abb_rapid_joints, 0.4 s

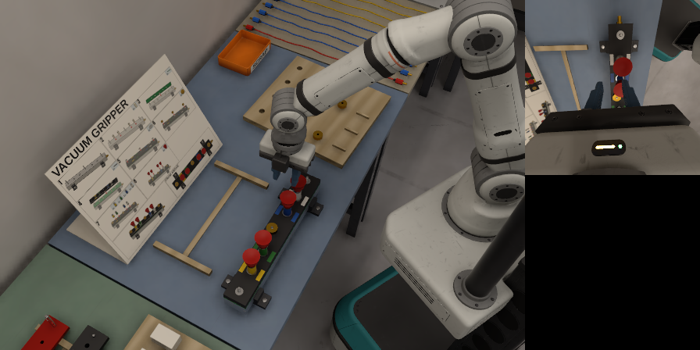R joints -51 19 117 0 45 109, 343 350 167, 0 -1 -100, -85 -53 0, 34. Torso joints 488. Base. Camera -238 788 1177, 49 -32 -81, -54 -84 0
MoveAbsJ [-51.2,18.5,116.6,-0.4,45.0,109.3], vmax, fine, tool0;
g_MoveTo 34.0;
Set_torso [488.5];
Set_base [0.0,0.0,0.0];

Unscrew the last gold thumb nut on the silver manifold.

MoveAbsJ [-60.2,22.4,112.4,-0.1,45.0,141.2], vmax, fine, tool0;
